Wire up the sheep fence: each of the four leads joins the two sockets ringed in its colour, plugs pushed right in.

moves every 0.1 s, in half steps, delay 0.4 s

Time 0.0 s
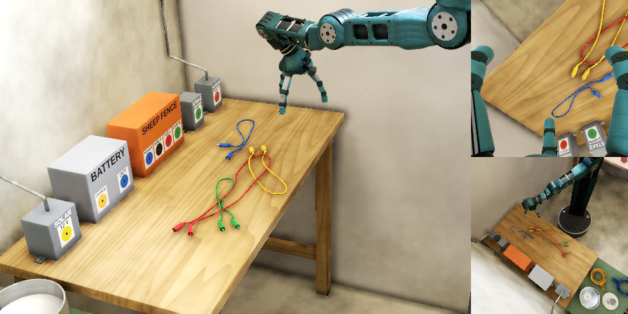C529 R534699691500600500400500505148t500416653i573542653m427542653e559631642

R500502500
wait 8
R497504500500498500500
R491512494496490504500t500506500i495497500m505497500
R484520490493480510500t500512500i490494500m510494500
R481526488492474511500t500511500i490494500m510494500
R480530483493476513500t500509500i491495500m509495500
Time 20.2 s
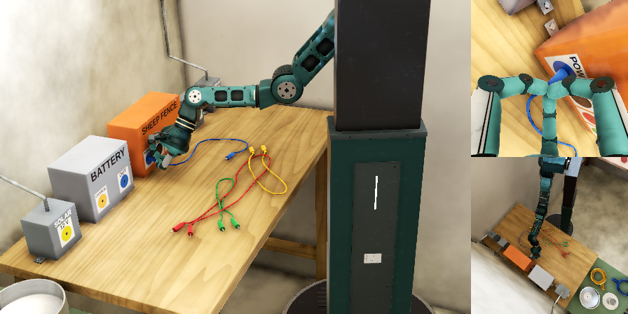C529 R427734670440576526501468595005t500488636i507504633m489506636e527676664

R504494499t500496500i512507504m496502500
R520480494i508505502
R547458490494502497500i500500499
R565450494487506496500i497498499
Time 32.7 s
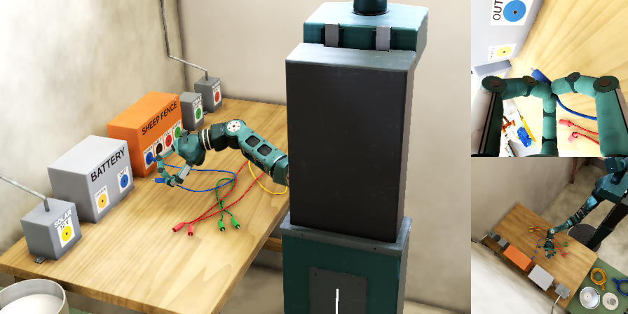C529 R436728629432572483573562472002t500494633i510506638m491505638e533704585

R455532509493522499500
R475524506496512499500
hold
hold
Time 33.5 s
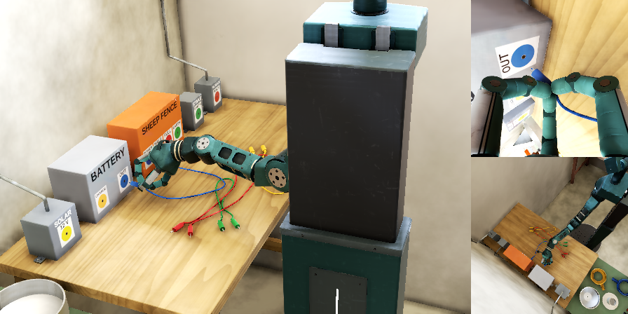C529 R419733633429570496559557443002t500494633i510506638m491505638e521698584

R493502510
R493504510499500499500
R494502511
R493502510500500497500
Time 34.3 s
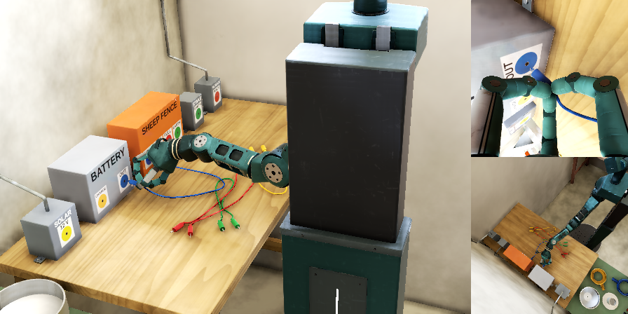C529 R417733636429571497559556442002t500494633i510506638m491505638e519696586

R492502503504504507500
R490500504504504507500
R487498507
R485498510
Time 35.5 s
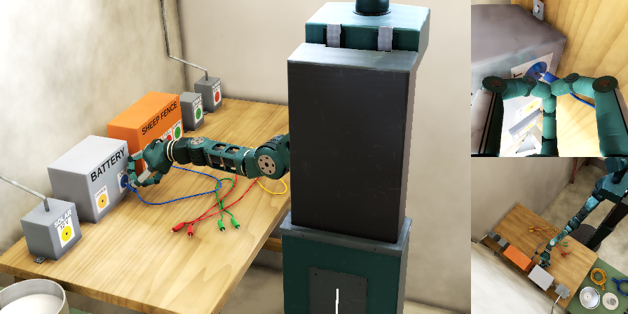C529 R411732639426567501555561442000t500493634i507504636m493504636e515691588

hold
R514488497501496504500t500501499i495497496m506497495
R534472491504492507500t500495501i501501499m499501498
R555460484504492507500t500488503i509505501m491505500
R563448478503492506500t500486504i511507501m489507501
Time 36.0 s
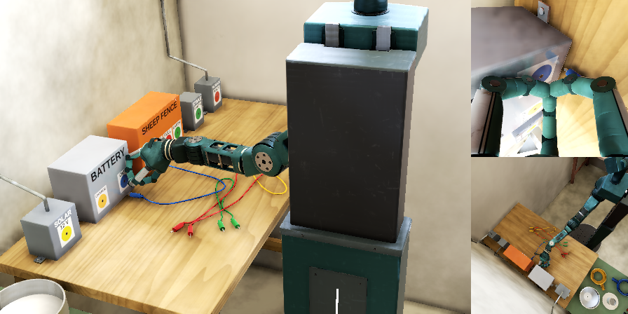C529 R411733639426567501554561442000t500493634i507504635m493504636e514690589

R560440475501494504500t500491501
R552434472t500496500
R539442477501498501500
R529454481
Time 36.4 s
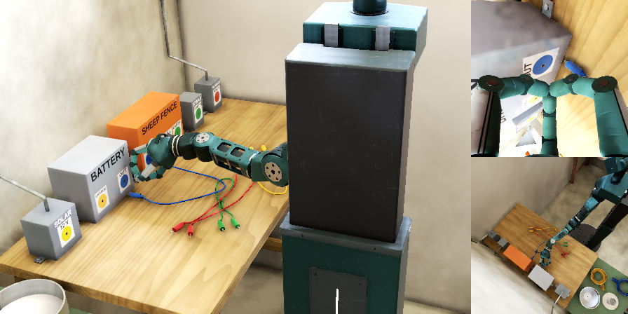C529 R419726636423564499554564446010t500485636i511506635m489506635e524700584

R514474489500498500500
R504492496
hold
hold
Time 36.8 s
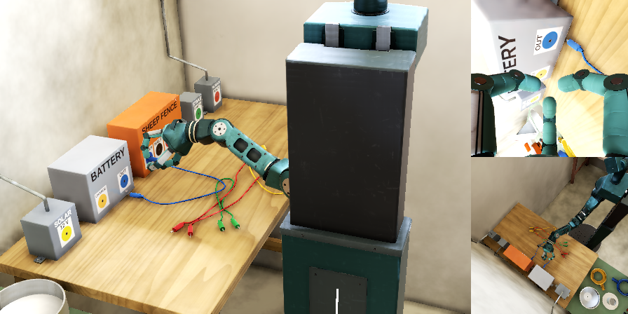C529 R428714632422563498554566448025t500479637i518510636m482510637e530705580

hold
hold
R499500499
hold
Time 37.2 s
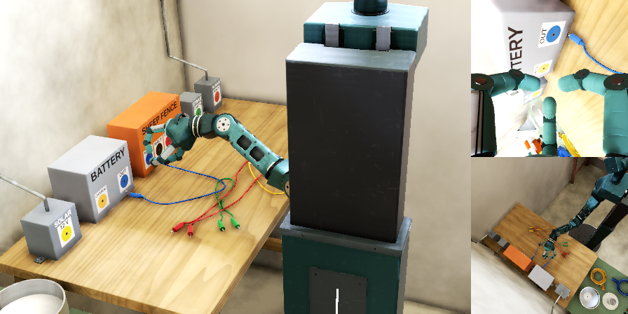C529 R430711630422563498555566448026t500478637i518510636m482510637e531706580

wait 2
B500500505
B500500519
R499502499 B500500538
B500500551
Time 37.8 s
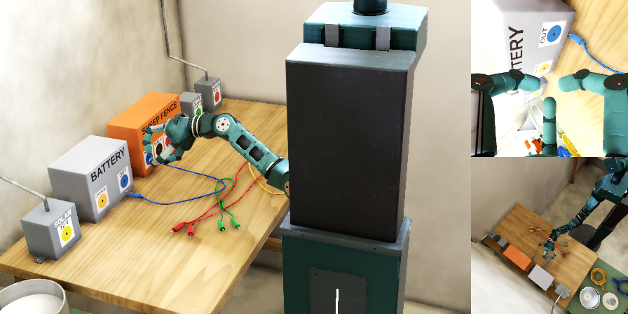C529 R430710630422563498555566448026t500478637i518510636m482510637e531705580

R497502497 B500500553
R499502499 B500500543
B500500525
R503502503
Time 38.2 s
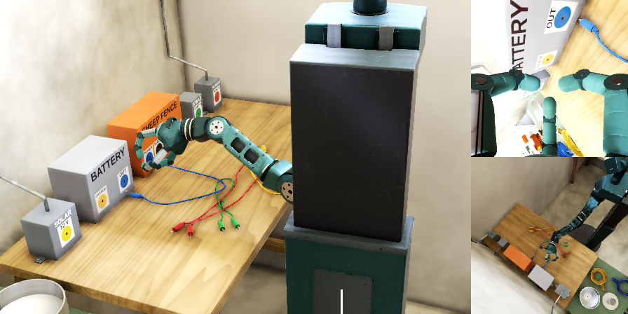C529 R423710621423563492558566452026t500478637i518510636m482510637e528705578

hold
hold
hold
hold
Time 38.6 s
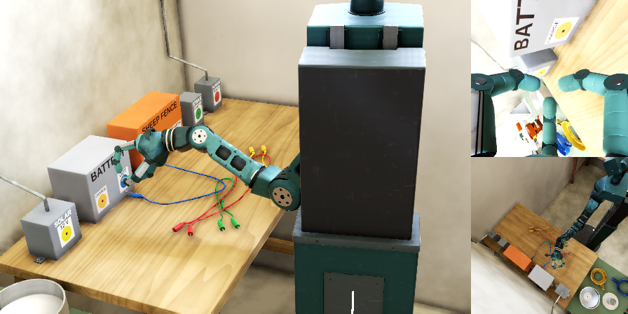C529 R414710606424563484563566459026t500478637i518510636m482510637e523705574

R501504501
R509514514507498496500
R516526529513498490500
R520536548520496486500
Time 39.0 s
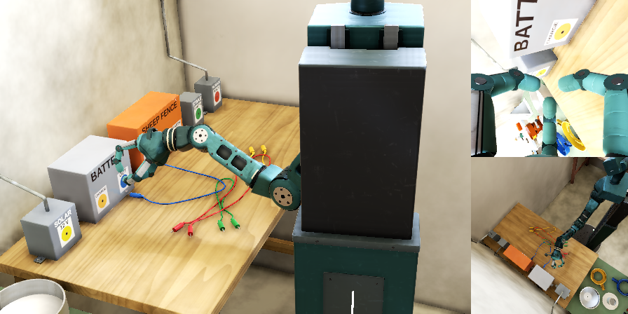C529 R414710607424563484563566459026t500478637i518510636m482510637e523705574

R522544558524496484500
R528550560525496483500
R530552560525496483500
R526550562527494481500
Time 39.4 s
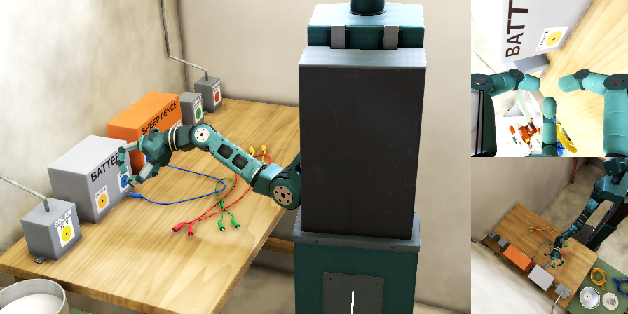C529 R417714611427567487566565463026t500478637i518510636m482510637e523705575

R516546561524494481500
R504538557520496483500
R492530545514498486500
R493516527508500491500
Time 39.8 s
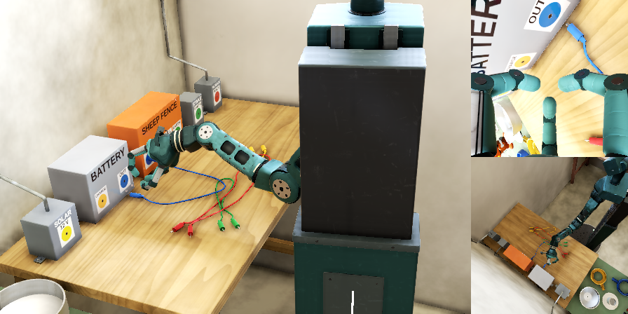C529 R423724624436577499575562478026t500478637i518510636m482510637e523704580

hold
hold
R500500500
hold
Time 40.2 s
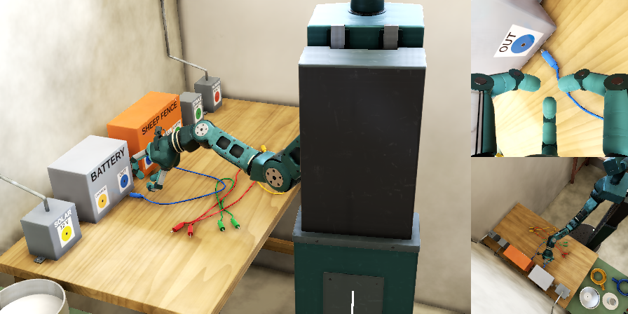C529 R423731635445584507583555488026t500478637i518510636m482510637e520699585

R497504500500502500500
R493514499501510504500
R487524499503520511500
R487530499504526513500
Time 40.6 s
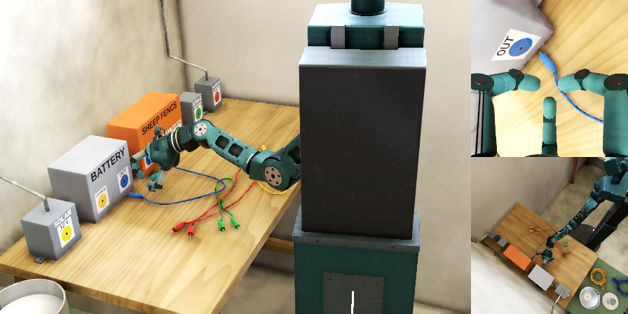C529 R423732635446584508583555488026t500478637i518510636m482510637e519698586

R486532500504524513500
R477536503503516508500
R472542509
R473536510
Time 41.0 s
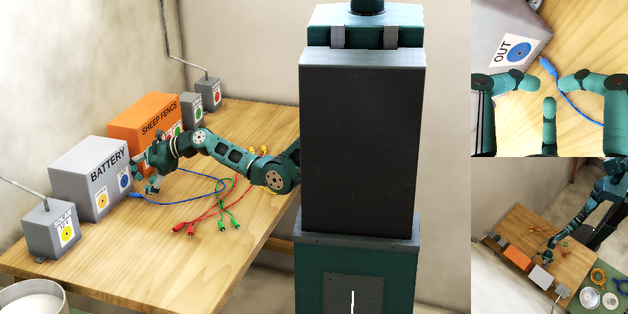C529 R421735636443580516578560479026t500478637i518510636m482510637e520701582

R482530507
R490518504
R499510501
hold
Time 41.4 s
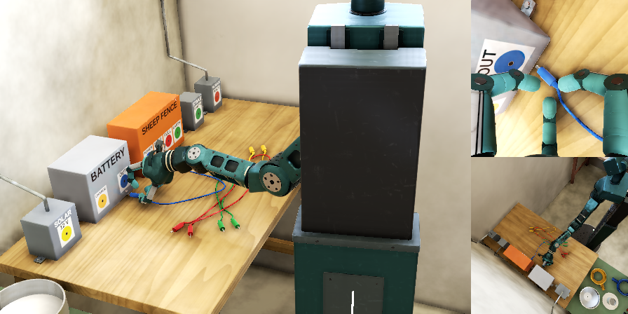C529 R416743637441578521574563474026t500478637i518510636m482511637e516698582

Rt500504500i498499500m502499500
Rt500506500i496498500m504498500
hold
Rt500504500i496498501m504498501
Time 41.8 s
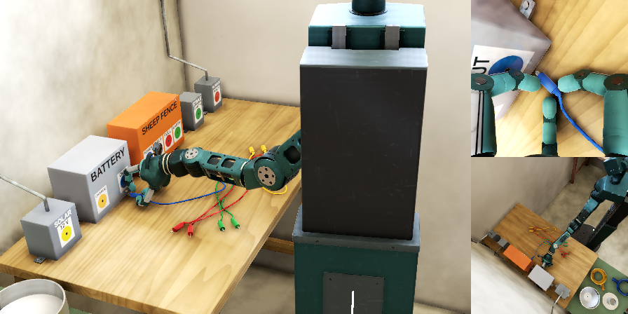C529 R415744637441578521573563474025t500478637i518510636m482510636e514696583

Rt500504500i496498501m504498501
Rt500504500i496498500m504498500
Rt500504500i495497500m505497500
Rt500505500i495497500m505497500
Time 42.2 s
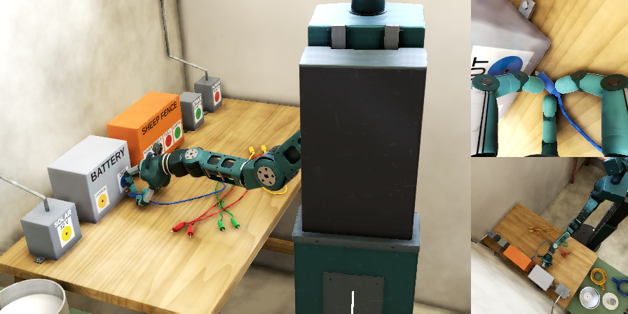C529 R415744638441578521574563474015t500484637i514508636m486508636e514696583

Rt500500499i499499499m501500499
Rt500503498i495497496m505497496
Rt500504497i493496495m506496495
Rt500505498i493496495m507496495
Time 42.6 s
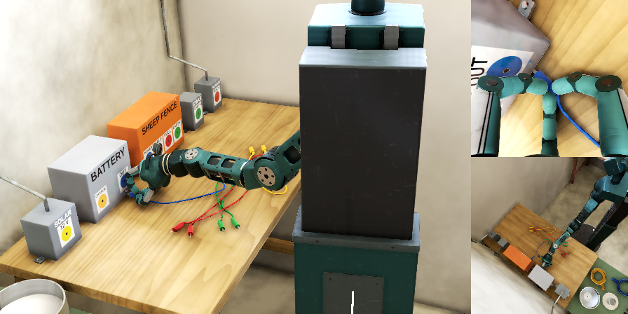C529 R415744638441578521574563474007t500489637i511506638m490506638e514697583

Ri492495494
Rt500503499m509495494
Rt500502499i491495493m509495493
Rt500502499i490494493m510494493
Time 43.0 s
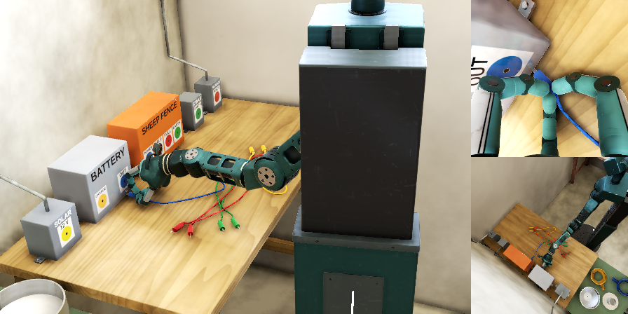C529 R415744638441578521573563474005t500491635i510506638m490506637e514697583

R506504497i490494492m510494492
R514502494t500503499i489494492m511494492
R520502491t500503498i488493491m512493491
R525500488t500504498
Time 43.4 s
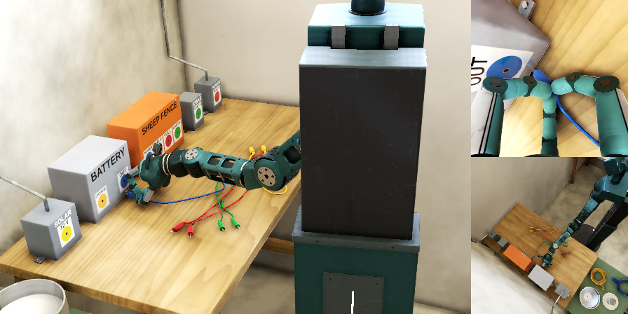C529 R415744638441578521574563474002t500494633i510506637m490506637e514697583

R534500485i488493490
R539500483
R542502482
R539502483
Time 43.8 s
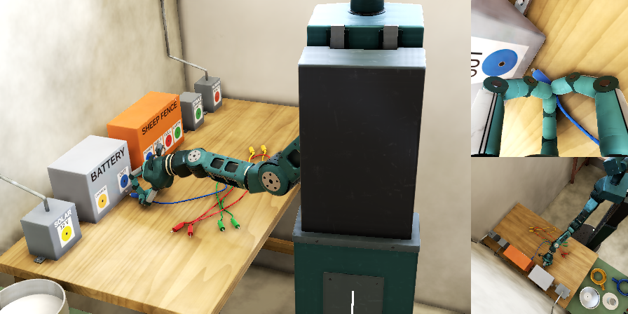C529 R418744636441578521574562474001t500495633i510506638m491505637e517699582

R525502488
R508504497
hold
hold
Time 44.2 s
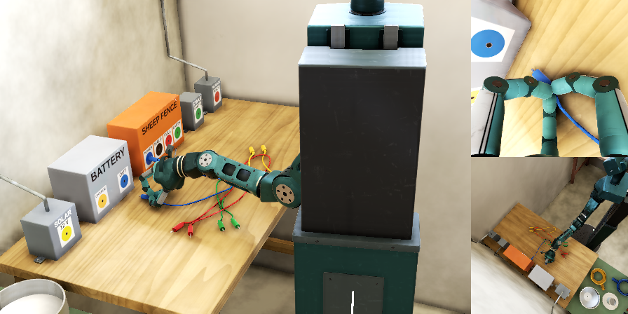C529 R426743633441578521574563474001t500495633i510506638m491505637e525706577

hold
hold
hold
hold
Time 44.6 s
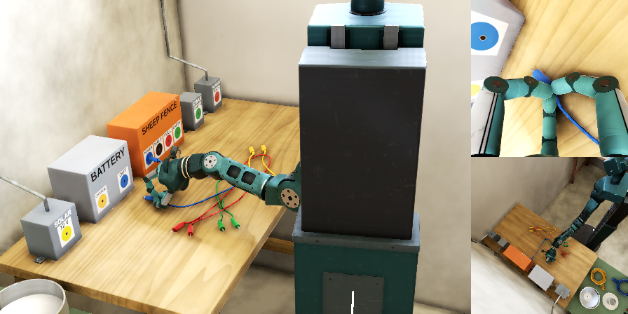C529 R428744632441578521574563474001t500495633i510506638m491505637e528708575

R500502500
hold
hold
hold
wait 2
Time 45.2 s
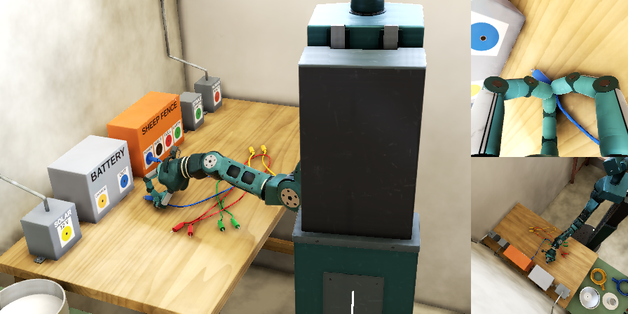C529 R428744631441578521574563474001t500495633i510506638m491505637e528708575

hold
hold
hold
hold
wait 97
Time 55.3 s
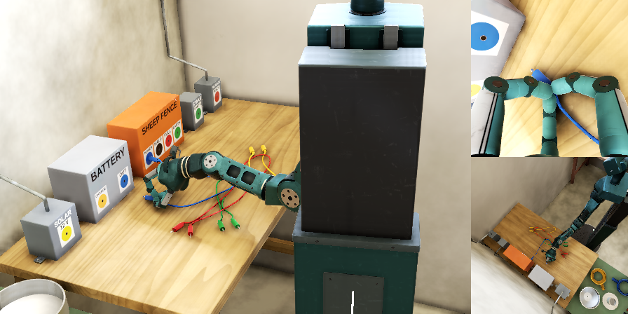C529 R428744631441578521574563474001t500495633i510506638m491505637e528708575

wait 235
Rt500502499i489494491m511494491
R500500500t500498501i494497495m506497495
Rt500493503i500500498m500500498
Rt500491503i502501499m498501499
Rt500492503i503502499m497502499
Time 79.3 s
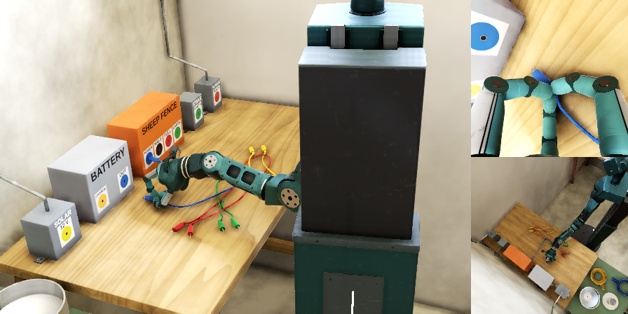C529 R428744631441578521574563474001t500495633i510506638m491505638e528708575

Rt500494502
Rt500499501i501501500
hold
Rt500499500i501501500m499501500
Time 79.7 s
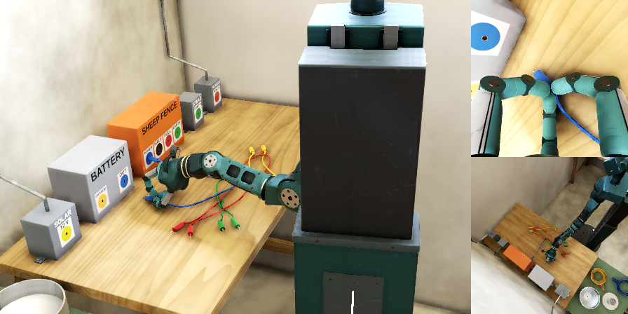C529 R428743631441578521574563474008t500488636i511506637m489506637e528708575

hold
R500496500t500495499i505503500m496502500
R500486500t500494500i505503500m495503500
R508464497t500495500
R525432491
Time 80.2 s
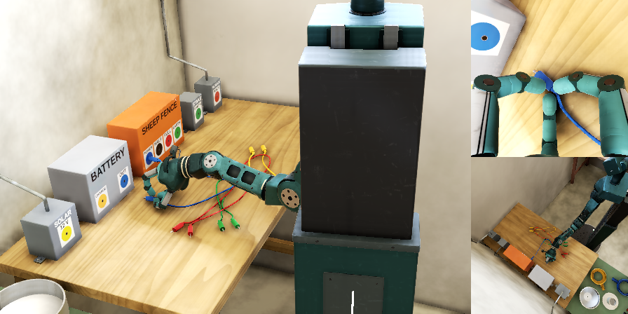C529 R428743631441578521574563474014t500485637i513508636m487508636e528708575

R549420481
R573430468
R577450464
R567462468
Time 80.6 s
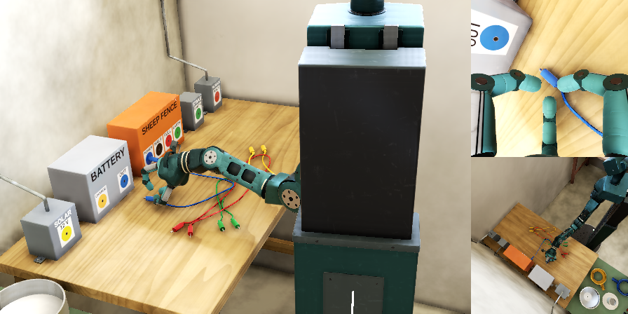C529 R430735631441578521574563474025t500479637i518510636m482510636e530709574

R545476480
R518492490
R503502497
hold
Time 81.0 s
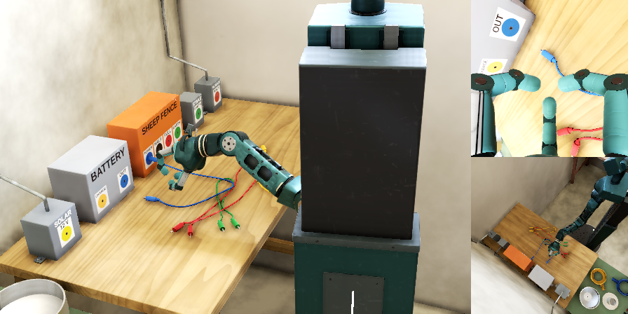C529 R443723625441578521573563474025t500479637i518510636m482510636e537713569

hold
R487512507500498497500
R472524515498498493500
R456536522497496492500
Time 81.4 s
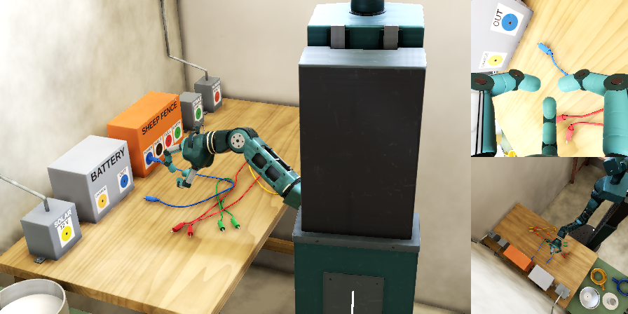C529 R447721623441578521574563474025t500479637i518510636m482510636e541714567

R449542526496494490500
R456538525496494490500
R468530519497496492500
R482518510
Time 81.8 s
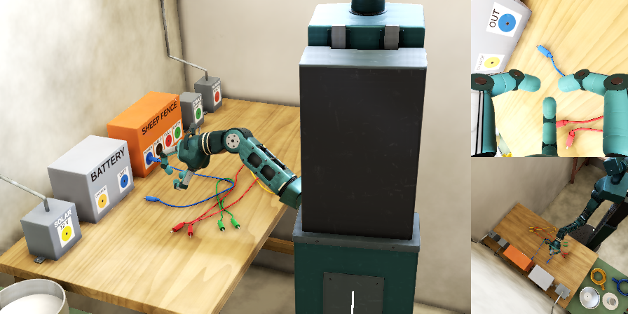C529 R444724625443580520576560475025t500479637i518510636m482510636e538713569

hold
hold
hold
R487524504
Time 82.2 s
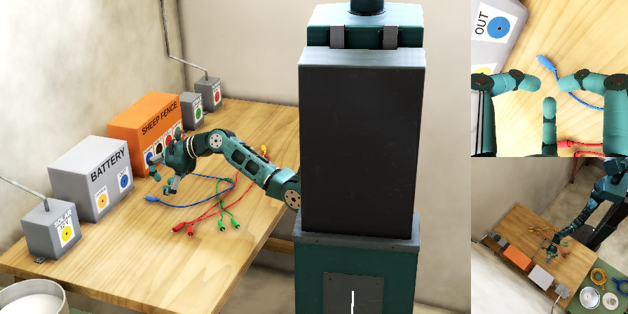C529 R435732629448584515581554476025t500479637i518510636m482510636e530709575

R473544510
R468552510
R469548509
R477542506
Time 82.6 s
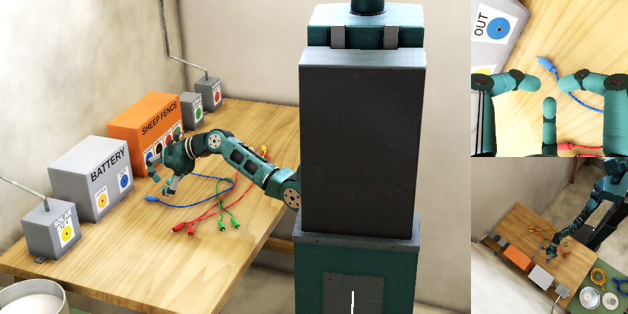C529 R434733630448584516580554476025t500479637i518510636m482510636e529708576

R484530504
hold
R499506501
hold
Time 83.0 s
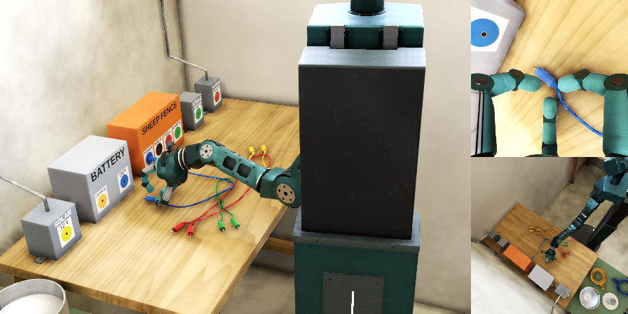C529 R428743631448584516581554476025t500479637i518510636m482510636e525705578

Rt500506500i496498500m504498500
hold
Rt500505500i496498500
Rt500504500i496498500m504498500
Rt500504500i496498500m504498500
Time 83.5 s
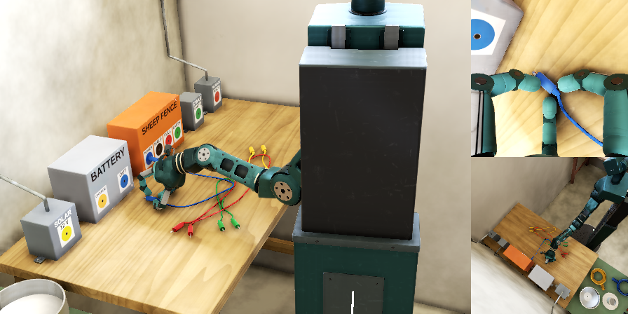C529 R427744632448584516580554476025t500479637i518510636m482510636e524705578

Rt500499500i496498500m504498500
Rt500499500i499500500m501500500
Rt500501498i497498497m503498497
Rt500504498i496498496m504498496
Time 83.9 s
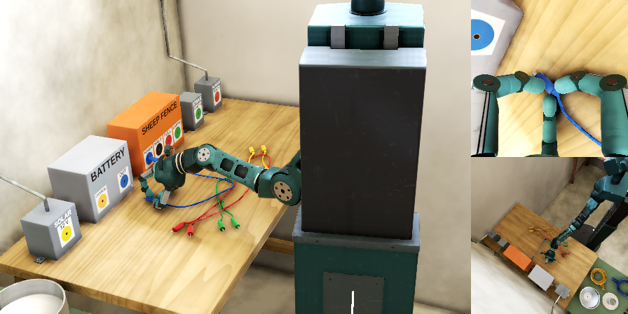C529 R427744632448584516580554476014t500485637i513508636m487508636e524705578

Rm504498497
Rt500502500
hold
hold
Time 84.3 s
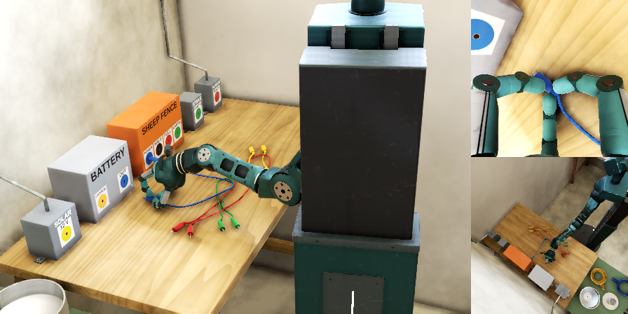C529 R427744632448584516580554476011t500486636i512507636m488507636e524705578

Ri496498498m504498498
R500498500i495497497m505497497
R500488500t500502500
R499460501501502504500i494496496m506496496
R496428504502506507500t500504498i493496496m507496496
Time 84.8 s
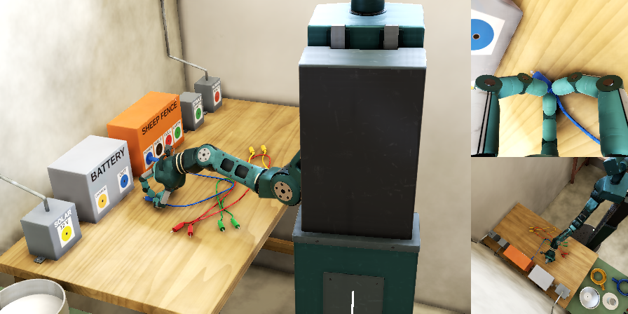C529 R427744632448584516580555476008t500488634i511506635m489507635e524705578

R489424506503512511500t500504498i492495495m507496495
R477450509503520517500t500504498i491495494m508495494
R466490512503520517500t500504498i490494493m509495493
R459520513502514510500t500503499i490494492m510494492
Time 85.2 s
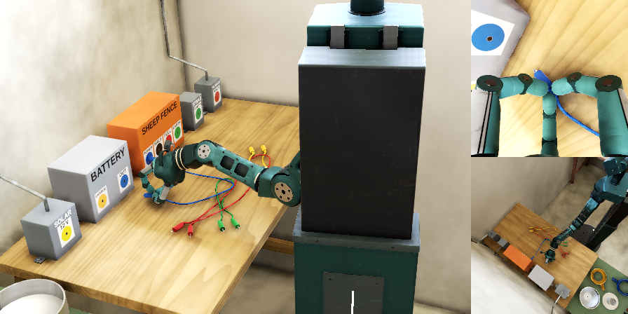C529 R427739632447583517579556475007t500489635i511506636m490506636e524705578

R465528513500508503500t500502500i491495493m509495493
Rt500501501i491495494m508495494
R497506503
hold
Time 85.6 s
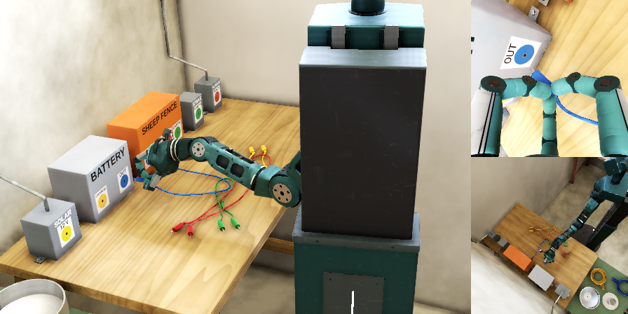C529 R422730634441577525570564467003t500494632i510506636m490506636e523705577

Rt500501500m509495494
hold
hold
Ri490494493
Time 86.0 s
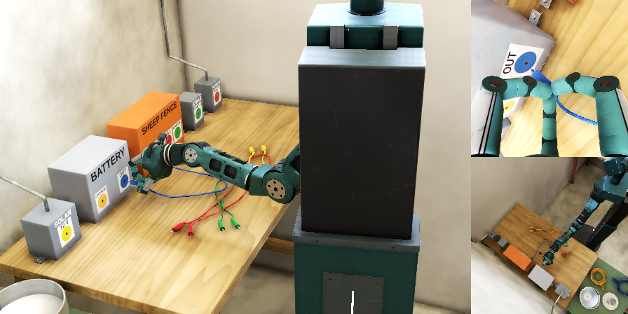C529 R418733636441577526569564466002t500494632i510506637m490506636e519702578

R501504501
Rt500502500
hold
Rm510494493
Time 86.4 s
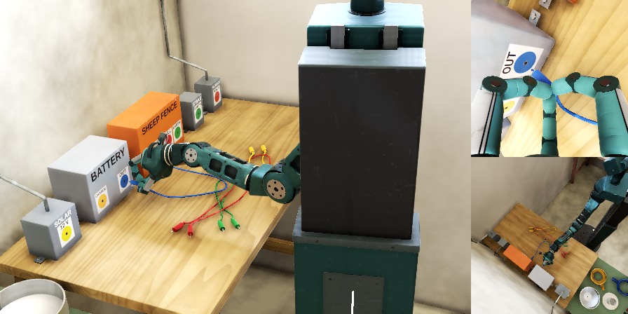C529 R418733636441577526569564466002t500494633i510506637m490506637e519702578

Rm509495493
R496502501500502503500i491495493m509495494
R492502503t500501500
R489502503499502501500i492495494m508495494
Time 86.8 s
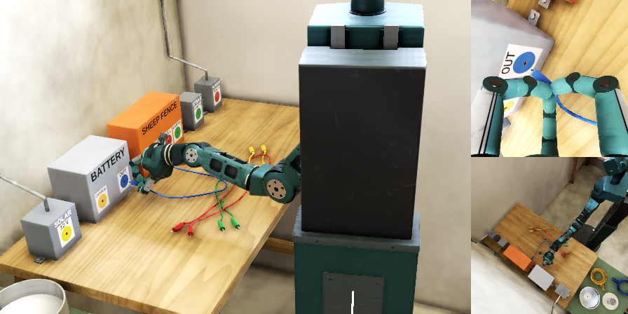C529 R418734636441577526569564466002t500494633i510506637m490506637e519702578

R487502504
R489502506
R489502506
R490502504501500501500
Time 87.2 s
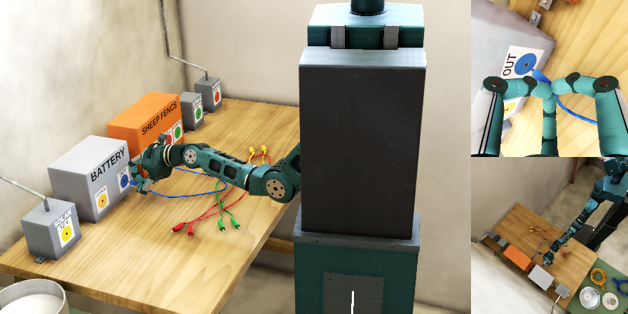C529 R417734636441576527567565465002t500494633i510506638m490505637e518702578

R490500504501500504500m507496494
R492500503503500506500m507496495
R489498506503500506500m508495494
R487500507i491495493
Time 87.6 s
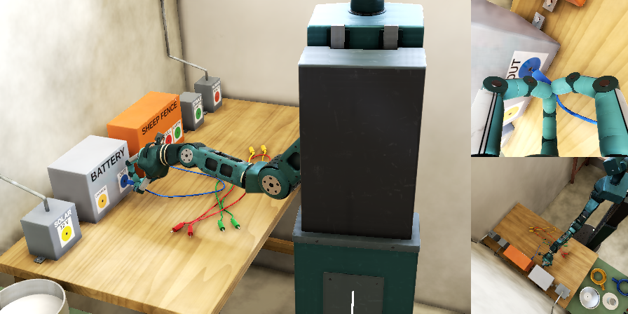C529 R415734637441576527567565464002t500494633i510506638m490506637e516700579

R483500509t500502499i490494492m510494493
R483500509
R480500509
R478500512i490494493
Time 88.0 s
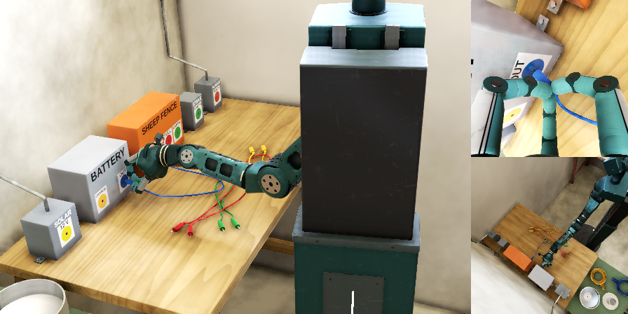C529 R414733638438574528565567465002t500495633i510506638m490506637e516700579

R475498512
hold
R494508503500500500500t500500501i490494494m509495495
R496508504t500499502i492496496m507496497
